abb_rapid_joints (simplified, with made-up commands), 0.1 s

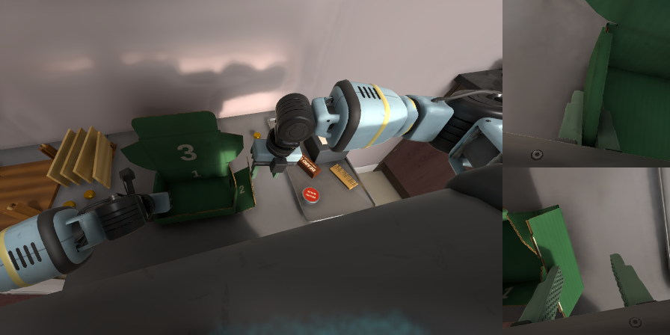R joints 96 43 -87 119 76 -76 82, 423 -125 908, 7 20 -98, -10 -97 -21, 55. L joints 74 49 -86 122 21 -72 77, 470 191 824, 60 -5 -80, -10 -100 -1, 9. Torso joints 452. Base. Head -14 56. Camera 155 -17 1355, 55 -14 -82, -25 -97 0
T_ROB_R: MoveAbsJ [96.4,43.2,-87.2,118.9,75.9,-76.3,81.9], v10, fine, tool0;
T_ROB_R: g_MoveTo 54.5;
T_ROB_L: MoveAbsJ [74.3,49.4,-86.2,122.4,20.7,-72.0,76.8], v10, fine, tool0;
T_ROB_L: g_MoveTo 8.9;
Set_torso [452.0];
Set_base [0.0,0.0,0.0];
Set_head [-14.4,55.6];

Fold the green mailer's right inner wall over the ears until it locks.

T_ROB_R: MoveAbsJ [94.6,44.1,-85.8,120.8,72.9,-71.8,83.4], v80, fine, tool0;
T_ROB_R: g_MoveTo 75.7;
T_ROB_L: MoveAbsJ [73.6,49.1,-86.6,122.1,18.5,-71.7,77.4], v30, fine, tool0;
T_ROB_L: g_MoveTo 0.4;
Set_base [0.0,-0.1,0.0];
